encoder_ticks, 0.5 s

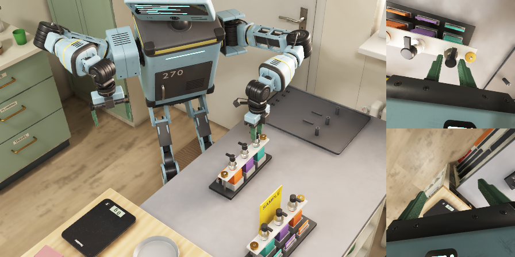R joints 9 125 25 116 122 -80 35, 403 -362 324, 0 0 -100, 0 100 0, 110. L joints 125 37 -105 101 -84 79 -84, 507 177 164, 1 0 -100, -56 83 0, 33. Torso joints 428. Base. Camera 1808 -424 1362, -75 20 -63, 30 95 -6
2146,3469,2327,3365,3442,1134,2450,110,3467,2471,848,3194,1095,2952,1088,33,428,0,0,2048

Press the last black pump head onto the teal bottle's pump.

2147,3469,2327,3366,3442,1134,2451,110,3512,2502,877,3251,1129,2997,1114,73,428,0,0,2048
